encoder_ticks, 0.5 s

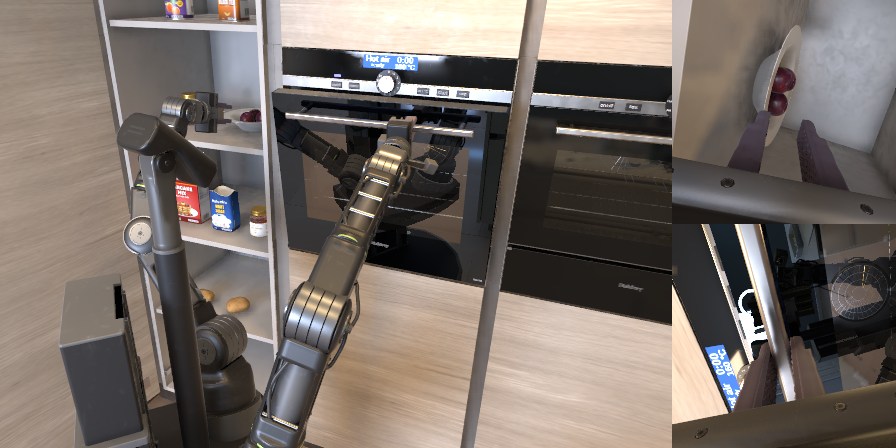R joints -47 23 2 65 -2 10 78, 557 225 1351, 66 74 14, 10 10 -99, 16. L joints -42 -39 -30 58 -78 64 95, 234 771 1291, 62 75 -23, 15 18 97, 30. Torso joints 341. Camera -72 -806 1640, 36 84 -41, 92 -39 1
1519,2304,2075,2784,2022,2161,2932,16,1570,1604,1712,2713,1158,2776,3129,30,341

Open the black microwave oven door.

1640,2057,2169,3045,2181,2283,2792,9,1570,1603,1711,2713,1158,2775,3129,30,341
